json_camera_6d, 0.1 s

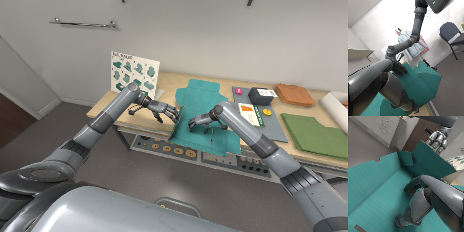R 148 88 706, -1 68 73, -97 -18 15, 66, tips 18 4 123, 27 89 125, 6 86 123, -16 89 121. L -34 23 648, 48 68 55, -82 13 55, 85, tips 17 3 124, 28 -96 124, 6 -101 124, -17 -96 121. Base. Camera 1409, 0 -66 -76
{"right": {"position": [0.148, 0.088, 0.706], "rotation": [-0.232, 0.711, -0.664, -0.973, -0.178, 0.149], "gripper": 0.066, "thumb": [0.018, 0.004, 0.123], "index": [0.027, 0.089, 0.125], "middle": [0.006, 0.086, 0.123], "ring": [-0.016, 0.089, 0.121]}, "left": {"position": [-0.034, 0.023, 0.648], "rotation": [-0.304, 0.721, -0.622, -0.822, 0.131, 0.554], "gripper": 0.085, "thumb": [0.017, 0.003, 0.124], "index": [0.028, -0.096, 0.124], "middle": [0.006, -0.101, 0.124], "ring": [-0.017, -0.096, 0.121]}, "base": [0.000, 0.000, 0.000]}

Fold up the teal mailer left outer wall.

{"right": {"position": [0.149, 0.099, 0.714], "rotation": [-0.230, 0.700, -0.676, -0.973, -0.169, 0.155], "gripper": 0.067, "thumb": [0.017, 0.006, 0.124], "index": [0.027, 0.088, 0.125], "middle": [0.006, 0.089, 0.125], "ring": [-0.017, 0.089, 0.121]}, "left": {"position": [-0.056, -0.011, 0.631], "rotation": [-0.296, 0.718, -0.629, -0.876, 0.058, 0.479], "gripper": 0.062, "thumb": [0.017, -0.017, 0.124], "index": [0.027, -0.084, 0.125], "middle": [0.006, -0.094, 0.124], "ring": [-0.017, -0.095, 0.121]}, "base": [0.000, 0.000, 0.000]}
